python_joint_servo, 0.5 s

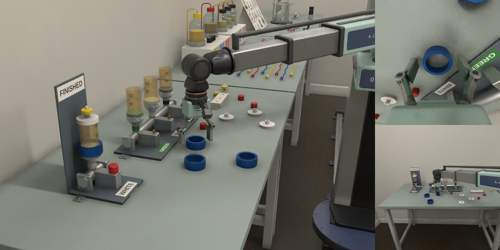R joints 48 85 167 170 0 -85 -87, 583 -587 22, 0 0 -100, 64 -77 0, 79. Torso joints 605. Base. Camera 1717 -230 560, -88 -30 -38, -32 95 0
arm.servo_j([0.834, 1.488, 0.167, 0.170, -0.001, -1.492, -1.527])
arm.gripper.move(0.079)
torso.move(0.605)
base.move(0.000, 0.000, 0.000)

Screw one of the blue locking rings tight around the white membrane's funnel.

arm.gripper.move(0.054)
